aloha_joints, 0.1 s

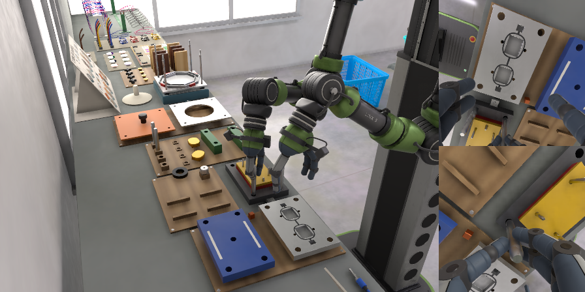R joints -27 11 101 13 -79 158, 504 16 99, -6 -8 -100, -63 -77 10, 2, tips 0 -11 145, 12 9 146, -12 8 146. L joints -13 -2 127 -18 -88 -157, 467 165 166, 0 0 -100, 97 26 0, 87, tips 0 53 145, 12 -51 147, -12 -51 147. Torso joints 686. Base. Camera 884 830 737, -28 -81 -52, -94 34 -3
[-0.229, -0.039, 2.218, -0.306, -1.543, -2.744, 0.69, 0.000, 0.053, 0.145, 0.012, -0.051, 0.147, -0.012, -0.051, 0.147, -0.471, 0.184, 1.757, 0.231, -1.383, 2.752, 0.02, 0.000, -0.011, 0.145, 0.012, 0.009, 0.146, -0.012, 0.008, 0.146, 0.686, 0.000, 0.000, 0.000]

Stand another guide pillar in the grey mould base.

[-0.229, -0.039, 2.218, -0.306, -1.543, -2.744, 0.70, 0.000, 0.053, 0.145, 0.012, -0.051, 0.147, -0.012, -0.052, 0.147, -0.470, 0.177, 1.743, 0.233, -1.363, 2.746, 0.00, 0.000, -0.004, 0.142, 0.012, 0.003, 0.144, -0.012, 0.002, 0.144, 0.686, 0.000, 0.000, 0.000]
